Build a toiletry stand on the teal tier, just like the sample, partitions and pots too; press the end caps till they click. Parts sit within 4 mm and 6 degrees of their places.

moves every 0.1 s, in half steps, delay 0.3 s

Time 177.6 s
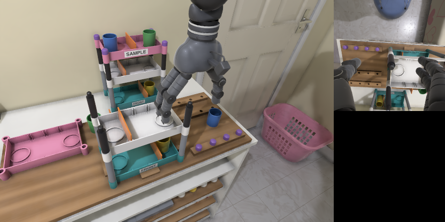C541 R522581350500600498410500457139t500418677i515579679m485580678e623467380

R502496496
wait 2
R499496497
R499494497
R499490497e507498499
R500474496e512490492
R502456496e515484489
R502448496500500500500e516482487
R497450497e511484489
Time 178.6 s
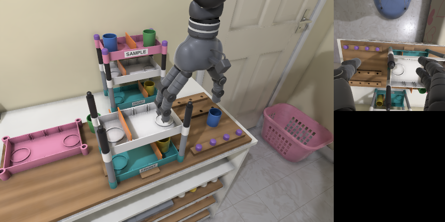C541 R522579350500600498410499457139t500418677i515579679m485580678e624466379

R486464498e495488491
R472478499e479490494
R454488501500494500500e460492497
R439492501500488500500e444490494
R421492502500482500500e428488492
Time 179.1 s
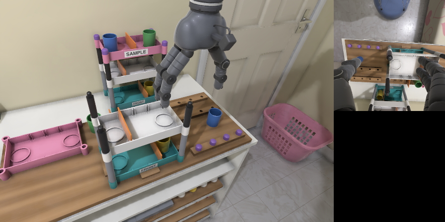C541 R520568350500600498410499457139t500418677i515579679m485580678e625461375

R409492501502476501500e417490487
R400492502502472501500e409490484
R397494503499468502500e407492479
R394494504499466502500e406494477
R396494505501464503500e407496473
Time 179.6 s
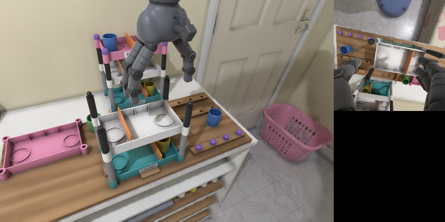C541 R500566352501600498418500443139t500418677i515579679m485580678e607456372

R397496503501464503500e407498468
R399496504501464503500e408500467
R401494505503464503500e411502464
R403496504503464503500e410504461
R403500504501464503500e409508458
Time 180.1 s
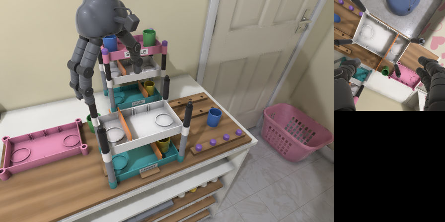C541 R474565353501600498438499421139t500418677i515579679m485580678e580454364

R403502504501464503500
R405508504501464503500
R406512503501464503500
R408518503502464501500e407546464
R410528502504464502500e408556467
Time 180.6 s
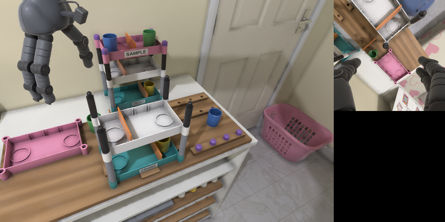C541 R444566356501600498472499404139t500418677i515579679m485580678e555454351

R419538502503468503500e419550465
R430542502501470503500e429556473
R444550501501472503500e437566489
R456560502501474503500e448564496
R470568499502476501500e460568507
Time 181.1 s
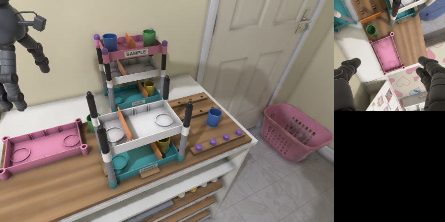C541 R421572357501600499502499400139t500418677i515579679m485580678e531464340

R481574499502476501500e472564515
R490584498501474503500e479560520
R498592495501474503500e483570530
R502596494502480501500e485574531
R501592498502488501500e485564520
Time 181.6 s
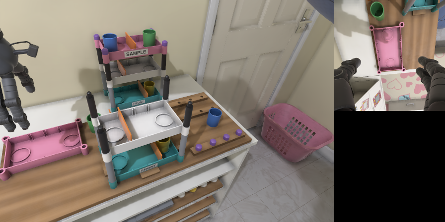C541 R410590358501600500528499404139t500418677i515579679m485580678e518480339

R500580496499494502500
R500566496e489558517
R502550496e491558518
R501536498e491548511
R501518498
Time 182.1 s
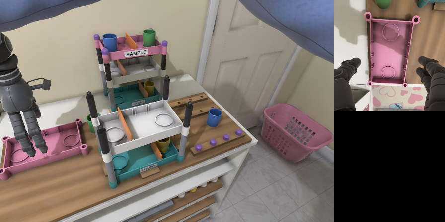C541 R409618358501600500543500410139t500418677i515579679m485580678e515496346

hold
hold
hold
hold
hold
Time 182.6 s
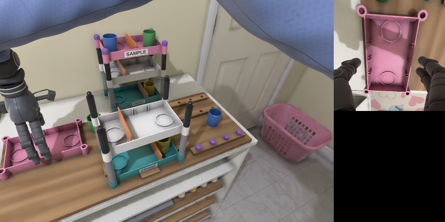C541 R409625358500600500543500410139t500418677i515579679m485580678e515504349

R503498499
hold
hold
hold
R501516498
R503534499
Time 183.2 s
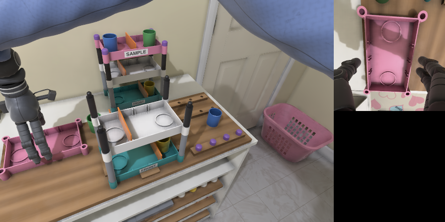C541 R410625358500600500543500410139t500418677i515579679m485580678e515504349

R503538499
R503528499
R503514497
R501502498
hold
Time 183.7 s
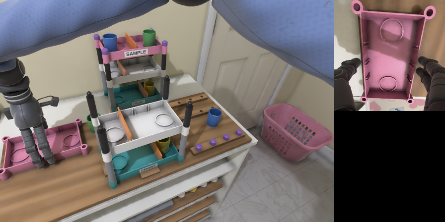C541 R410632358500600500543500410139t500418677i515579679m485580678e515508350

hold
Rt500505500i500497500m500496500
Rt500506500i500496500
Rm500496500
Ri500496500m500496500
Rm500496500
Rt500501500i500497500m500496500
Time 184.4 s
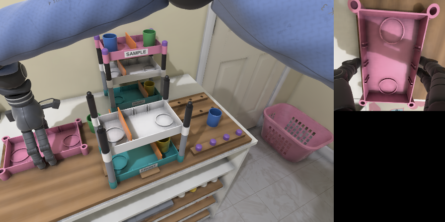C541 R410633358500600500543500410132t500423677i515577679m485577678e514509350

Rt500502500i500496500m500501500
Rt500503500
Rt500503500i500501500
Rt500503500i500497500m500496500
Rt500516502i500487502m500486502
Rt500527501i500476502m500477502
R502494496t500532500i500474501m500475501
R502476496t500533500i500473501m500475501
R501454498
R501432498
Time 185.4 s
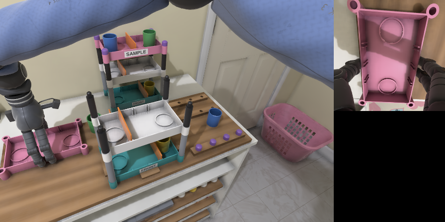C541 R410633358500600500543500410120t500428677i515571679m485571679e514509350

R500420496
R500406496
R499398497e498448473
R499392497
R500390496
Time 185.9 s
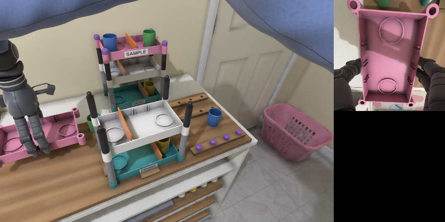C541 R410617358500600500543500410120t500428677i515571679m485571679e517501350

R501390498
R501392498501500498500
R501396498
R504400495
R518414494e508454471
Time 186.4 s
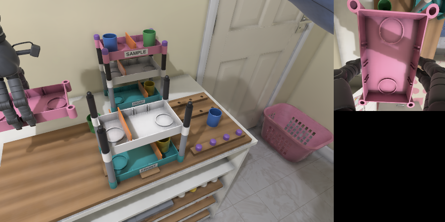C541 R410591358500600500543500410120t500428677i515571679m485571679e520485344

R536430495e527442481
R560452496e550446510
R578470493e568458539
R594484493e581468555
R603488490e589474558
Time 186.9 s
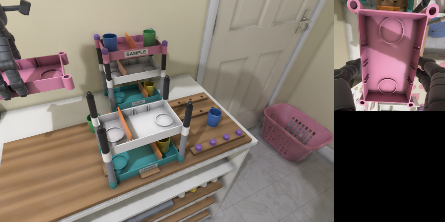C541 R414567358500600500543500410120t500428677i515571679m485571679e525469337

R606490489e592480555
R606488489e590482550
R606490489e589486547
R606490489e590488543
R606490489e588490538
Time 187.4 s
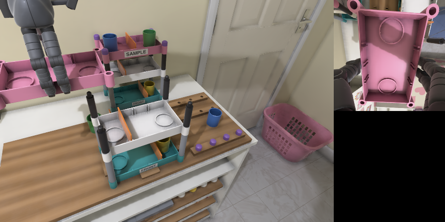C541 R442562356499600501543501410120t500428677i515571679m485571679e550458352

R604488489e590492535
R599490491e586496529
R590492491e576500525
R575498492e563504521
R559504492e549506518
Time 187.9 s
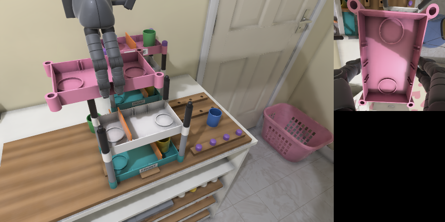C541 R471560354499600501543501410120t500428677i515571679m485571679e577454363

R539518494
R521528496
R508532497
R502530496
R500516496
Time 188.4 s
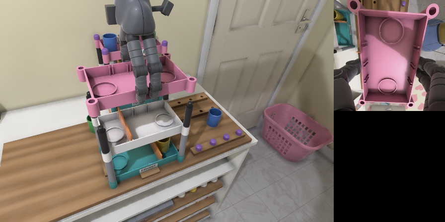C541 R488562353500600500543501410120t500428677i515571679m485571679e594454368

R502502496
hold
hold
hold
hold
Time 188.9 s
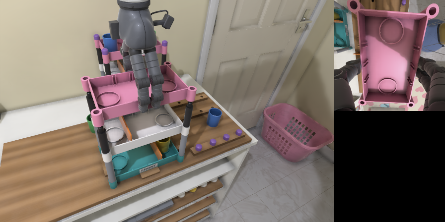C541 R489569353500600500543500410120t500428677i515571679m485571679e594458371

hold
R498496495
hold
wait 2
R502498496
R502502496
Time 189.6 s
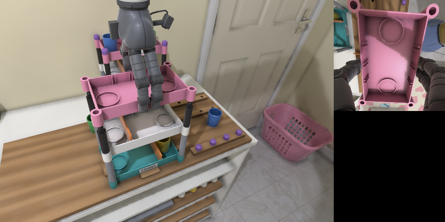C541 R488569352500600500543500410120t500428677i515571679m485571679e593458371

R502502496500498500500
R500502496
R500504496
R500504496
R502504496
R502506496
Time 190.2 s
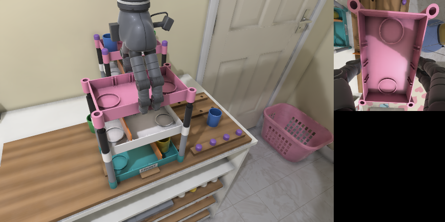C541 R489570352500600500544500410120t500428677i515571679m485571679e593458371

R501506498
R499506497
R500508496
R500510496e500506504
R501506498
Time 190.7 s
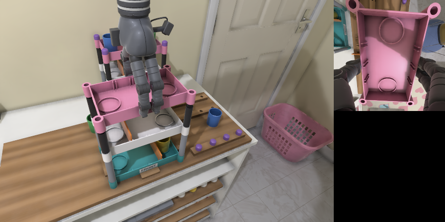C541 R489572352500600500544500410120t500428677i515571679m485570679e593459372

hold
hold
R500500496t500528500i500478501m500480501
Rt500512501i500491501m500492501
R500498496500500500500t500499500i500501500m500501500
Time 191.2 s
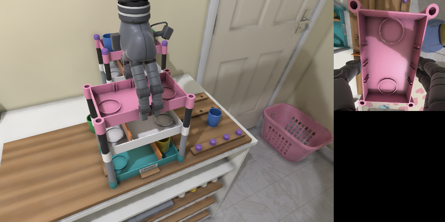C541 R489574352500600500543500410120t500428677i515570679m485570679e592460372

Rt500498500i500502500m500502500
Rt500497500i500503500m500503500
Rt500497500i500504500m500504500
Rt500493500i500507500m500507500
Ri500505500m500505500
R501498498t500497500
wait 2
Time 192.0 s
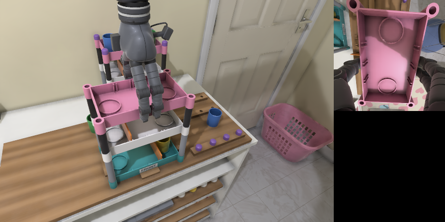C541 R489575352500600500543500410132t500422677i515576679m485576679e592460372

hold
R500496496
R500484496
R499468497
R499460497
R502460496
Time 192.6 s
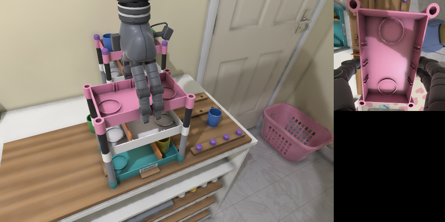C541 R489575352500600500543500410137t500419677i515579679m485579679e593460372

R502472496
hold
hold
hold
hold
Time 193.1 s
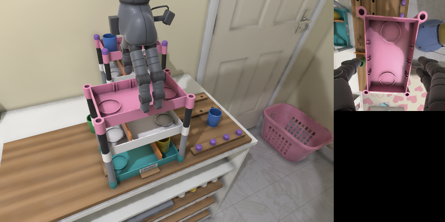C541 R489566352500600500543500410137t500419677i515579679m485579679e594457370

R490486504t500507500i500495500m500495500
R475476514t500512500i500489500m500489500e483490489
R459474522500502500500
R446476532500504500500t500507500i500489500m500489500
R433478542502510501500t500505500i500489500m500489500
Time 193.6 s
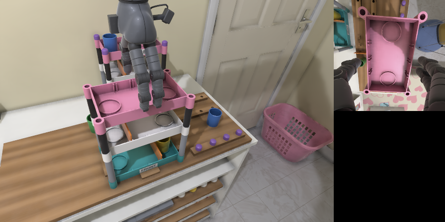C541 R488566352500600500543500410137t500419677i515579679m485579679e594456370

R426480550502518501500t500504500i500489500m500489500e434504482
R426482548502520501500t500506500i500489500m500489500e430504480
R428486544502520501500t500507500i500489500m500489500e430510482
R434492540502520501500t500508500i500489500m500489500
R441502539504518502500t500509500i500489500m500489500
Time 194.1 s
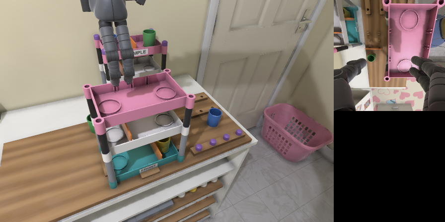C541 R472559364500600499536499407105t500433677i515561678m485561678e581455365

R450514533504518502500t500509500i500490500m500490500
R454522529502518501500t500509500i500495500m500495500
R460534523502516501500t500510500i500496500m500496500
R466542519502516501500t500501500i500499500m500499500
R472552515502518501500t500503499i500495499m500495499
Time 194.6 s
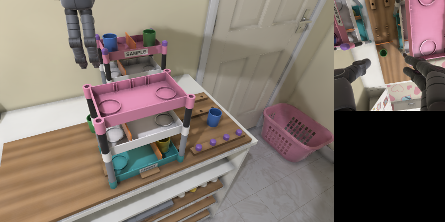C541 R456559375501600500520500402080t500444677i515546678m485546678e563459361

R478560511501518503500t500504500i500499500m500499500e472546515
R486570507501520503500t500505500i500499500m500499500e481548520
R494580504502522501500t500505500
R497590501502524501500t500504499i500497499m500497499
R499598497502524501500t500502500i500501500m500501500
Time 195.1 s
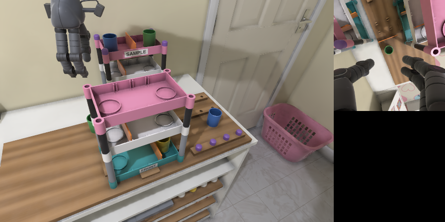C541 R446571381501600500503500400066t500452677i515540678m485540678e553469362

R502600496502522501500i500501500m500501500
R502594496501518503500e489562526
R502580496499510502500e490554520
R502564496499504502500e489546515
R502550496
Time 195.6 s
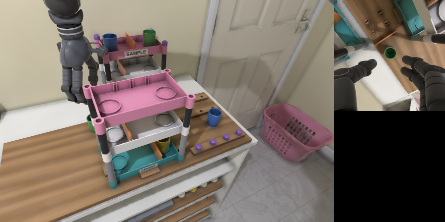C541 R444599383501600500480501402060t500458677i515540678m485540678e550485370

R502536496
R501518498
hold
hold
hold
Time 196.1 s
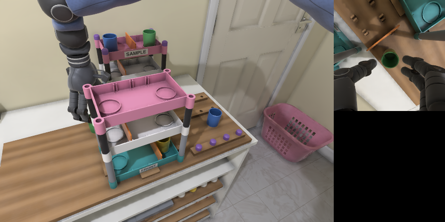C541 R444617383500600500475500403060t500458677i515540678m485540678e549495374

hold
R500516496
R502534496
R501536498
R501526498
R500514496
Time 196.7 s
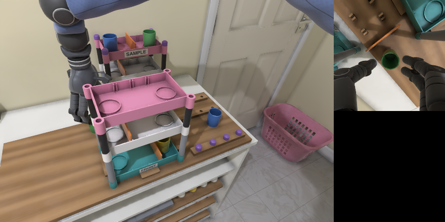C541 R445619383500600500475500403060t500458677i515541678m485540678e548497375

hold
hold
hold
hold
hold
